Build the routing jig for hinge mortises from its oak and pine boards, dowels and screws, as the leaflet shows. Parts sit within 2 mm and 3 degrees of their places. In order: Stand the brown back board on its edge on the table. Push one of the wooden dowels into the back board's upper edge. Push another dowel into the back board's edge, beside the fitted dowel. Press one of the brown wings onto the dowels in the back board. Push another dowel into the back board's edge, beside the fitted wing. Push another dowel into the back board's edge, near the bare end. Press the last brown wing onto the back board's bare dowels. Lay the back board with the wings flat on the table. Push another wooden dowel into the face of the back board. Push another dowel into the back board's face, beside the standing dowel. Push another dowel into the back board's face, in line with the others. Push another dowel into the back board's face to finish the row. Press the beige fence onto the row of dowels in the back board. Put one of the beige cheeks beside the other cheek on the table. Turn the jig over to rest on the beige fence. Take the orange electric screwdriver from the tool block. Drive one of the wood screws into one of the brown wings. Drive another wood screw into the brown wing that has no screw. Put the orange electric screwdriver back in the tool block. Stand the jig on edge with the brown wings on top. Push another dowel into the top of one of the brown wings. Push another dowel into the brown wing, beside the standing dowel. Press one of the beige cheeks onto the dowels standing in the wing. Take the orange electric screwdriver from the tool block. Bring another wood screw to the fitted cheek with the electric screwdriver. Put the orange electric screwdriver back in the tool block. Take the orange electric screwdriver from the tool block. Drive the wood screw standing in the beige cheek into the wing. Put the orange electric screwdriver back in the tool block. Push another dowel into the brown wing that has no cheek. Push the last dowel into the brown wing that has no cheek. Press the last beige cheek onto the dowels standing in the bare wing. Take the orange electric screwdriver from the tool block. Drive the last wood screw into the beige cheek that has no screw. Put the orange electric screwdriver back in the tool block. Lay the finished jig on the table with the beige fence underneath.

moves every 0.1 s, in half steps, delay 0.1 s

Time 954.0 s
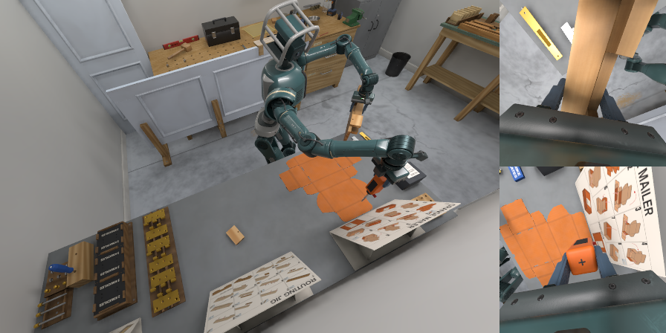C555 R617673346521598505529499404042e552656382 L655717496502600500409502541058e631645566

B503501503
B502500502
hold
B501501501
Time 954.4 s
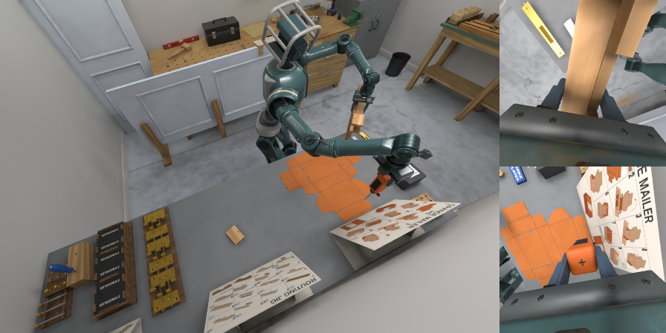C555 R620672347521598505530499405042e555656382 L656717498502600500408502540058e632645567

B502501502
B504501504
B506502505
B507502506
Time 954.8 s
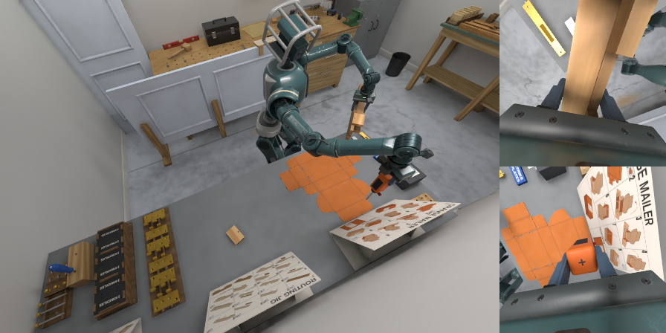C555 R621672347521598505530499405042e557656382 L657717498502600500408502540058e633645568

B508502506
B509503507
B510503508
B510503508
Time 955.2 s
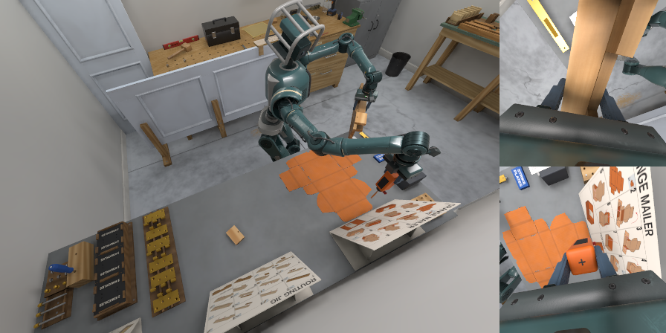C555 R628673349521598506532499405042e563656383 L661717501502600500407502538058e635645570

B510503508
B510503508
B510503509
B509503508
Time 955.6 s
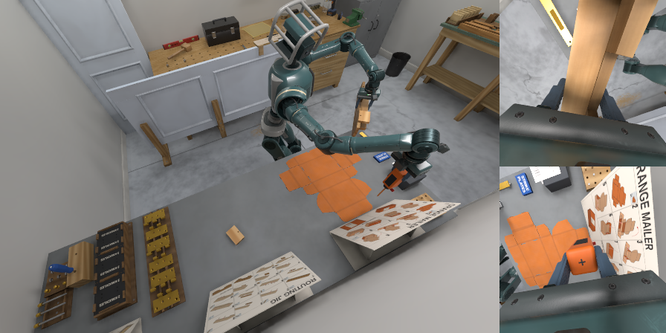C555 R637673352521598506534499406042e570656384 L666717504502600500406502535058e638645573

B508503507
B507502506
B506502505
B504501503
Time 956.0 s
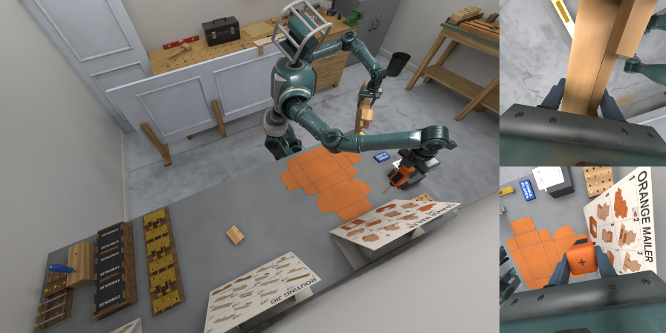C555 R643673354520598507536499407042e577656385 L669717507502600500406502534058e640645575

B503501502
hold
B501500501
B501500502
